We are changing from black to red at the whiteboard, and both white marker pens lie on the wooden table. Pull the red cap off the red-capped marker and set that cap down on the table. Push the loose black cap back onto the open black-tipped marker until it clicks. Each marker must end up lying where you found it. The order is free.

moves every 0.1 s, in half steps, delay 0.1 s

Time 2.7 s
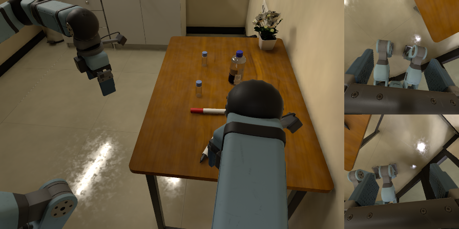C544 R523602308500600500559500420094e493570213 L439605393500600500560500420094e366572460

hold
R503504508 L508504497500498500500
R505508520500502500494 L516512492499496498493
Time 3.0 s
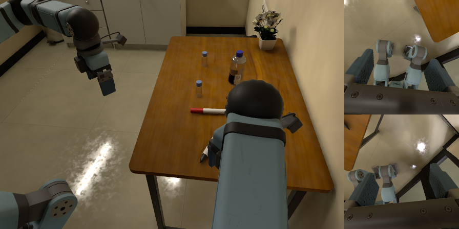C544 R523602309500600500559500420094e494570214 L439606393500600500560500420094e366572460

R512520540501504497500 L534526483499494496500
R520530561503506497495 L553538475498490494493
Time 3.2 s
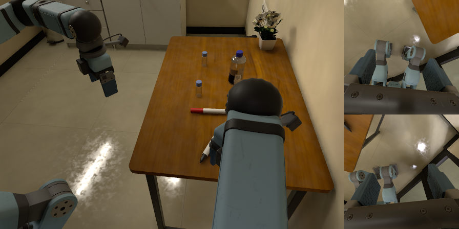C544 R524604313501600500558500419088e495570217 L443608391501600500562499421087e369573459

R523536577503506497500 L568546469498486494500
R526538584503508497495 L575552467498484494494
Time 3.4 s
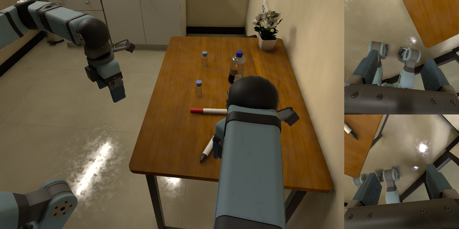C544 R526608321502600501556500417083e498571224 L450613387503600499566497425080e375576455

R525540589502508495500 L579554465497484492500
R525542589502508495495e517502583 L578556464499484490493e553526458
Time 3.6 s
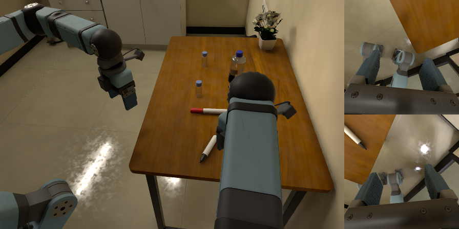C544 R530614333504600502553500415073e500572234 L461621383506600498571494430067e381579450

R525540589502508495500e514508580 L576554464499484492500e554522455
R527538588502508495495e511514585 L576552464499484492494e552526450
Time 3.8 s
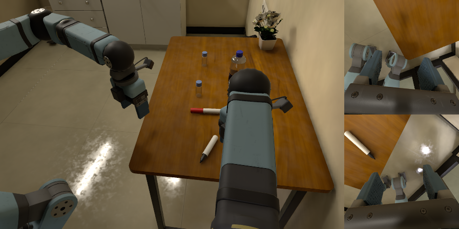C544 R533618343505600503550500414068e502573243 L469626379509600498575492435061e387582445

R527542588504508494500e508514587 L578554464499484492500e549528446
R525542589504508494495 L579556465499484490491e549532442
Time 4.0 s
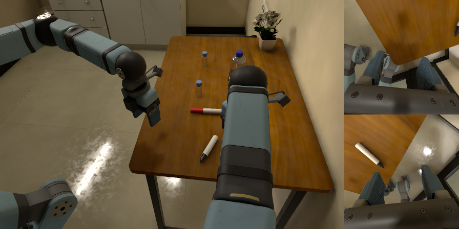C544 R536623352507600504547500412063e503574253 L478633375512599499579490439052e392585439

R525540589502508495500 L577554466499484490500e547526441
R527540588502508495495 L573552467501486491500e540526441
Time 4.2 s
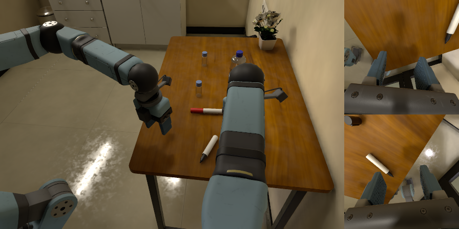C544 R539627362509600504545500411058e503576263 L486639371515599499582487444052e397588433

R527540588502508495500 L562542471502488493500e534526446
R527540588502508495494 L547532477500490494500e525518457
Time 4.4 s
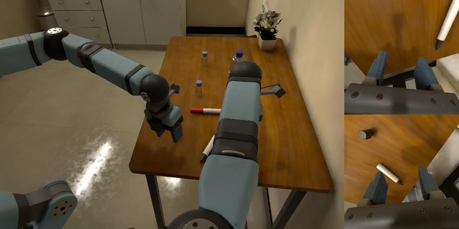C544 R541630369510599504543500410058e501579274 L491642369516599500584486447052e402591426

R524538585502508495500 L529520487
R523538581502508495500 L513508495
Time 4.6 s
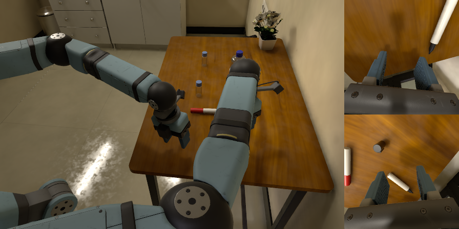C544 R544635379511599504540500408052e499581285 L495645367518598500585485449052e403592423

R518530564502506495500 L504502499499498498500
R514520544502504495500 L500500500
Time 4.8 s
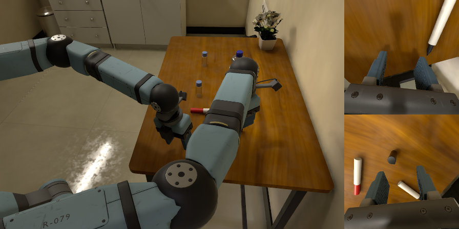C544 R546639387513599505537500407052e496584294 L495645367518598500585484450052e404592422

R508508523
R503502508
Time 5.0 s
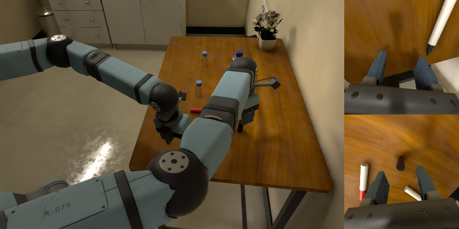C544 R547640389514599505537500407052e494585298 L495645367519598500585484450052e404592422

hold
hold
R500502500500500500492
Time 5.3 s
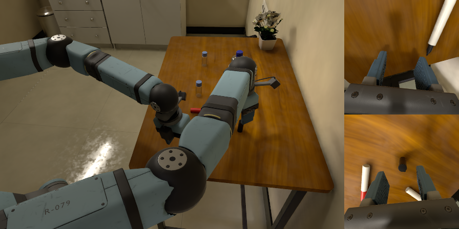C544 R547640389514599505537500407052e494585298 L495645367519598500585484450052e404592423

R502516499
R502532499500500500492
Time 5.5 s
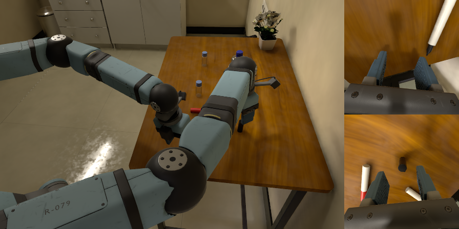C544 R547641389514599505537500407044e494585298 L495645367519598500585484450052e404592423

R504546501
R504552501
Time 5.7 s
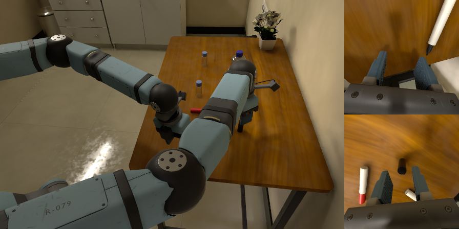C544 R547644389514599505537500407038e493588299 L495645367519598500585484450052e404592422

R502544499
R500530500
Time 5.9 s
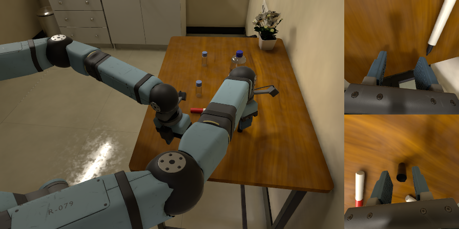C544 R548650389514599505537500407038e493591300 L495645367519598500585484450052e404592422

R501512502
R500504500
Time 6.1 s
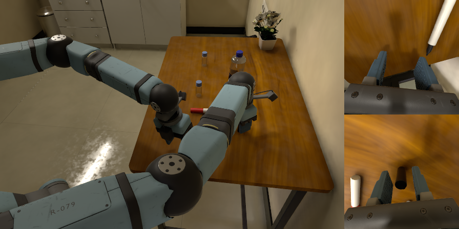C544 R548653389514599505537500407038e492592301 L495645367519598500585484450052e404592422

hold
R502500499500500500462
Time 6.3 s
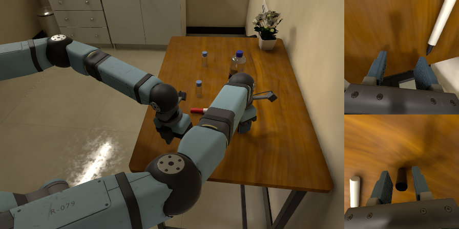C544 R548653389514599505537500407038e492592300 L495645367519598500585484450052e404592423

hold
hold
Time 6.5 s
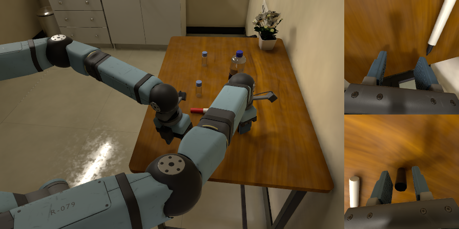C544 R548653389514599505537500407023e492592301 L495645367519598500585484450052e404592423

hold
hold
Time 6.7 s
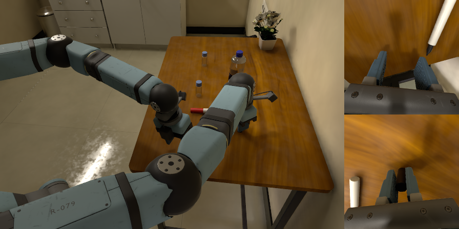C544 R548653389514599505537500407017e492592301 L495645367519598500585484450052e404592423

hold
R502488493504500499500
R505472485509498497500
